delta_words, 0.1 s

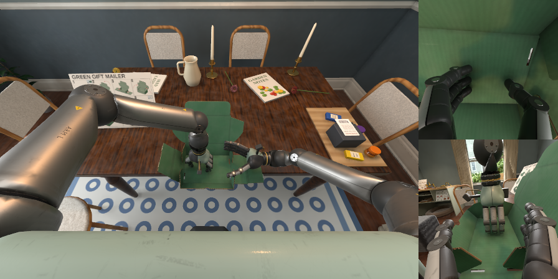R 86 625 332, -100 0 -1, -1 3 100, 126, tips 0 -75 145, 23 74 147, 0 74 147, -23 71 148. L -48 716 346, -3 100 0, -100 -3 3, 60, tips 0 39 145, 23 -37 147, 0 -39 147, -23 -39 147. Base. Head 0 55. Camera 1498, 0 82 57, 100 0 0

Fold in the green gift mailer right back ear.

R right 1 down 9 near 8 tipnear 2t500500501i500501500m500500500r500501499 L left 3 down 10 near 1 tipleft 2 close 1t500500500i500497501m500501501r500495501 B500500500 E500500
